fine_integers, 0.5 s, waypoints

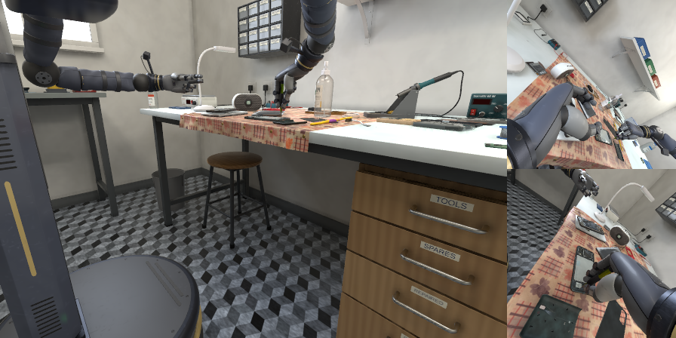R 572 -139 816, 0 17 -99, 16 97 16, 2, tips 15 37 124, 24 53 125, 6 55 125, -10 43 56, -22 42 51. L 470 230 905, 29 -96 0, -96 -29 0, 35, tips 15 -22 124, 24 -72 125, 6 -72 125, -10 -40 66, -22 -39 59. Base. Camera -69 -724 856, 63 72 -29, 75 -66 0
57249,-13859,81573,-2467,-31113,-2602,217,1493,3669,12436,2426,5282,12529,610,5490,12497,-1005,4294,5623,-2172,4197,5052,46999,23019,90503,14203,-10581,14246,3488,1545,-2207,12413,2363,-7196,12524,604,-7195,12531,-975,-3995,6570,-2162,-3853,5926,0,0,0

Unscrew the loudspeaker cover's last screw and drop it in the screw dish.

57083,-13942,80758,-2445,-31042,-2500,679,1463,3382,12472,2422,5625,12549,619,5846,12543,-1023,4309,5614,-2136,4200,5035,47119,23012,90438,14212,-10573,14234,3458,1557,-2207,12440,2359,-7149,12521,601,-7200,12528,-978,-3987,6569,-2138,-3901,5872,7,1,2
